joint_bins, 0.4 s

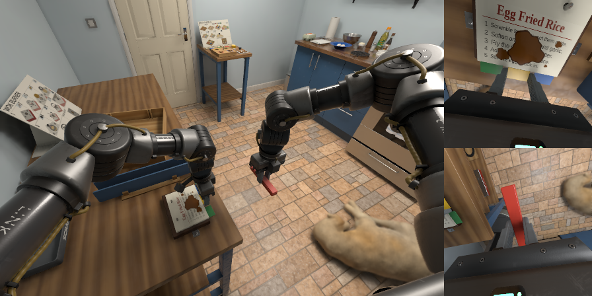R joints 105 32 -124 106 -62 6 -31, 511 -261 123, 0 0 -100, 22 -98 0, 21. L joints 90 -13 -121 65 -62 13 94, 535 -42 40, 0 0 -100, 98 22 0, 43. Torso joints 836. Base. Camera 132 -20 658, 72 -17 -67, -23 -97 0

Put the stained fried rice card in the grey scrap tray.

128 128 128 128 128 128 128 0 153 143 140 159 118 135 139 76 127 128 128 128
